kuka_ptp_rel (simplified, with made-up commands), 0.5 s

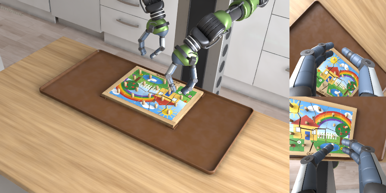R joints -41 -34 121 20 -59 106, 266 -76 162, 35 -12 -93, 18 -97 19, 20, tips 0 -19 145, 12 18 147, -12 18 147. L joints -6 -21 114 29 -46 114, 452 164 193, 40 11 -91, 59 -79 16, 19, tips 0 19 145, 12 -18 147, -12 -18 146. Torso joints 779. Base. Camera 1420 594 963, -68 -40 -61, -53 85 4

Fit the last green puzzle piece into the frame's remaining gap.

END
